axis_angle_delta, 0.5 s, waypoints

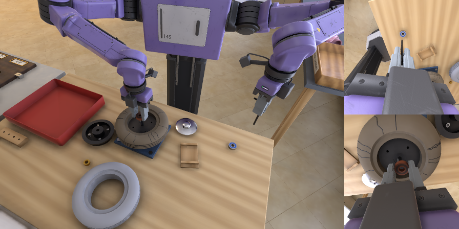R 455 -86 119, 0 0 -100, -20 -98 0, 31. L 441 300 226, 0 0 -100, 82 -57 0, 8. Base. Camera 898 123 637, -67 -13 -73, -22 98 2

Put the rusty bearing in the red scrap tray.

right position: -5.8 -18.2 1.5; rotation: -0.59 0.80 0.07 0.1; gripper: 0.0
left position: -0.1 -0.1 0.1; rotation: 0.87 -0.49 -0.02 0.1; gripper: 0.0
base: 0.0 0.0 0.0
